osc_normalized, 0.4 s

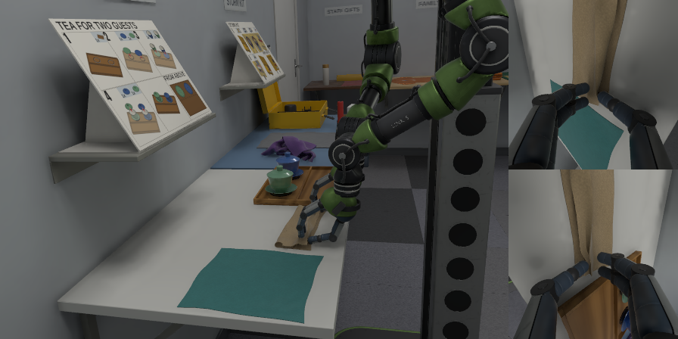R 237 5 31, 67 -2 -74, 74 -2 67, 12, tips 0 -15 145, 12 14 146, -12 14 146. L 243 205 30, 67 -2 -74, -74 2 -67, 12, tips 0 15 145, 12 -14 146, -12 -14 146. Base. Camera 93 1190 511, 26 -92 -29, -97 -25 -7

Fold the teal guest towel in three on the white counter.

[-0.147, 0.006, 0.083, 0.008, 0.169, 0.000, 0.69, 0.000, 0.010, -0.001, 0.000, -0.013, -0.001, 0.000, -0.009, -0.001, -0.140, 0.003, 0.080, 0.011, 0.162, 0.000, 0.69, 0.000, -0.014, 0.001, 0.000, 0.008, 0.003, 0.000, 0.009, 0.003, 0.000, 0.000, 0.000]
